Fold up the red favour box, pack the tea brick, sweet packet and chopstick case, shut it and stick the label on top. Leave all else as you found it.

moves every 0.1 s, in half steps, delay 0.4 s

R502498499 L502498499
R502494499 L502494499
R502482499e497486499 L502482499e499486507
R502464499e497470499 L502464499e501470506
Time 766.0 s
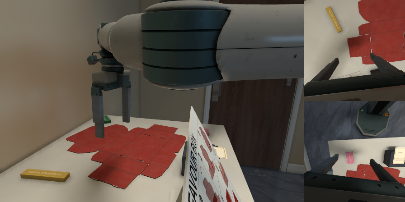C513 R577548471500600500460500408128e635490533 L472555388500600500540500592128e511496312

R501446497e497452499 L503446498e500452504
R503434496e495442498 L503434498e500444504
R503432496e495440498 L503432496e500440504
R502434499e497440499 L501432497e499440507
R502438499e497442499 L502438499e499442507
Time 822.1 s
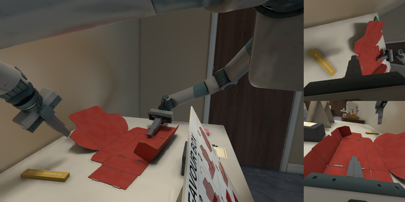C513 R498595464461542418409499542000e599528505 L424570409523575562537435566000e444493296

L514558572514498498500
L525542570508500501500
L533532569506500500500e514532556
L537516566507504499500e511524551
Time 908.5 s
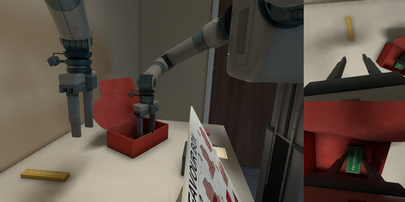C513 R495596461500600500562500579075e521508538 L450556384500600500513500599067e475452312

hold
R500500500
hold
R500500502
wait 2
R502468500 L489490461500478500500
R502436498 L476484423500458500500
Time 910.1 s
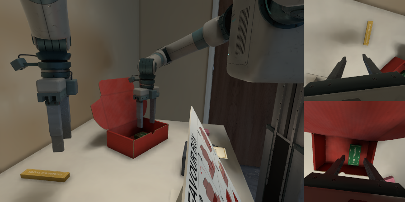C513 R495577461499600500565500576075e520499541 L442559362500600500479500598067e481453298

R504468501500576500500 L497514484
R504468501500576500503
R504470501500576500500
R502470502500576500500
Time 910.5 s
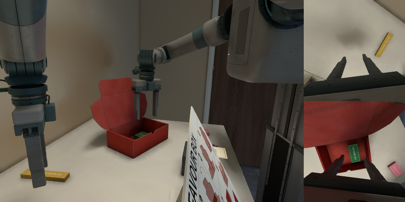C513 R495569461500600500587500549086e520497542 L437571347501600500455500589067e484460290

R502470502500576500500
R502468500500576500500
R502468502500576500500
R504470499500576500500e496492499
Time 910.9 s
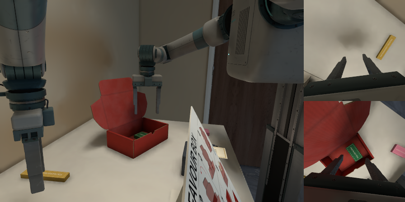C513 R495565461500600500599500510089e520497542 L436572346500600500453500588067e485461290

R504472501500576500500
R502474502500576500500
R502480500500576500500
R502486500500576500500
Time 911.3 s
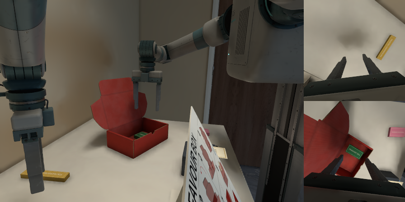C513 R495560461500600500595500469089e520497543 L436572346500600500453500588067e484461290

R504494499500576500500
R504500499500572500500
R504502499500552500500
R502502500500530500500
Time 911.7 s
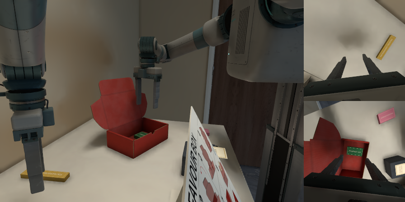C513 R495556462500600500575500433089e520496543 L436572346500600500453500588067e484461290

hold
hold
hold
hold
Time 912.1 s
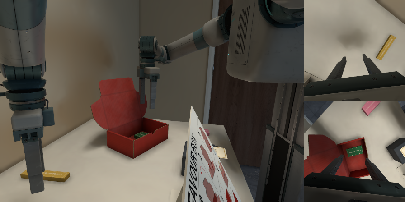C513 R495556462500600500547500412089e521498542 L436572346500600500453500588067e484461290

B499502497
B496507488
B493514474
B489521459
R505496497500500500500 B486528447
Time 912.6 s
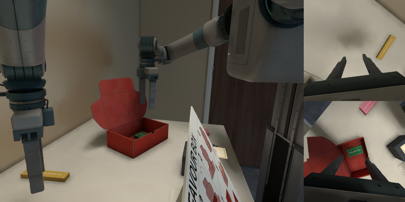C513 R495556462500600500544500410089e521498542 L436572346500600500453500588067e484461290

B483533436
B482537428
B481540423
B480542421
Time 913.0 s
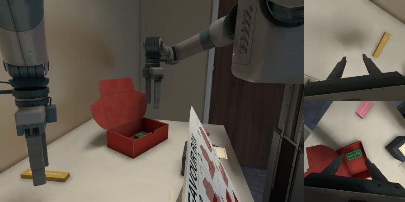C513 R503556464500600500536500407089e532498542 L434572354500600500460500592067e479461292

B480542421
B481540424
B483536430
B485531438
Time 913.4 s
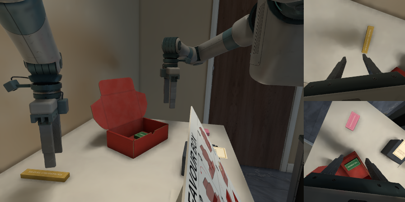C513 R524556466500600500516500401089e566498537 L434571372500600500480500598067e466461303

B487526449
B490520462
B494512476
hold
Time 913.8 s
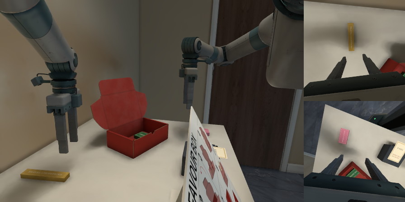C513 R544556463500600500495500400089e601498524 L436571390500600500501500600067e453461317

hold
R503500503
hold
hold
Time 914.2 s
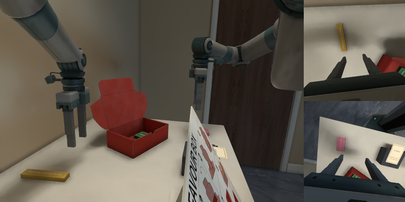C513 R553556461500600500486500401089e619498514 L439572399500600500511500599067e447461325

hold
hold
hold
hold
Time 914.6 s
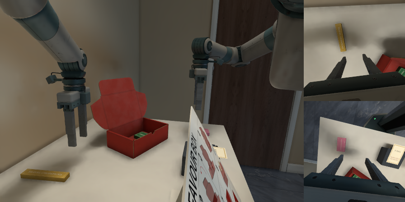C513 R553556462500600500486500401089e619498514 L439572400500600500511500599067e447461326

hold
hold
R503500503
R514506526
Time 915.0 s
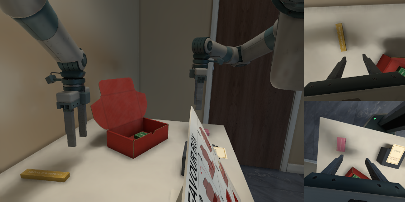C513 R553556461500600500486500401089e619498514 L439572399500600500511500599067e447461325

R525518551
R535538570
R539558577
R540574578
R538584575
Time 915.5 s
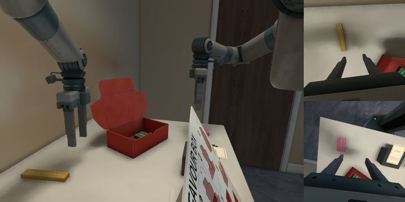C513 R553557462500600500486500401089e620498514 L439572399500600500511500599067e447461325

R532592567
R528594554
R518570536
R513540518
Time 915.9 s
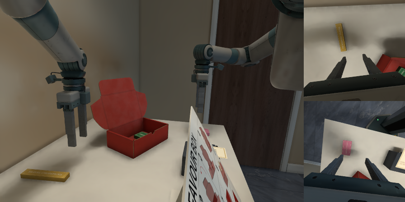C513 R559564473500600499486499401089e633498514 L439571399500600500511500599067e447461325

hold
hold
hold
hold
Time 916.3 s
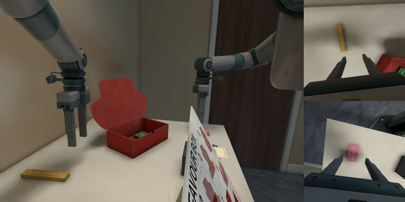C513 R563578483500600499486499401089e642501513 L439572399500600500511500599067e447461325

R503526500500500500496
R504554501
R504572501
R504572501
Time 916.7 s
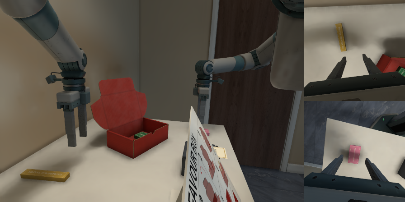C513 R564580484500600500486500401089e643501512 L439572399500600500511500599067e447461326

R503564500e492524491
R503556500
R501538499
R501522499
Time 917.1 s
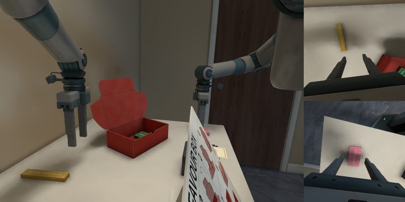C513 R564588484500600499486500401085e643504511 L439572399500600500511500599067e447461326

hold
R501500499501500501468
hold
hold
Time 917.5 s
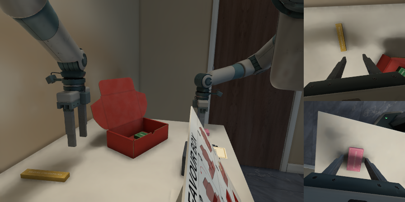C513 R564597484500600500486500401085e642507510 L439572399500600500511500599067e447461326

hold
R500498497500500500497
hold
hold
